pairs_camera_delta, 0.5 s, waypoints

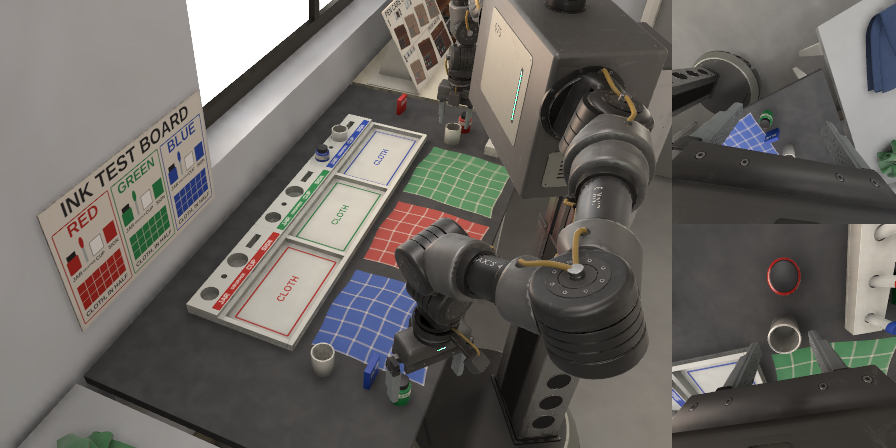R 355 -308 1910, 0 76 65, 91 27 -31, 67. L 145 251 1022, 0 76 65, -91 27 -33, 110. Base. Camera 1075, 0 -76 -65

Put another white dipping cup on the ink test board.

R: position x=+0 y=+24 z=+21 | L: position x=+0 y=+0 z=+0 | base forward=+0 left=+0 turn_left=+0.0
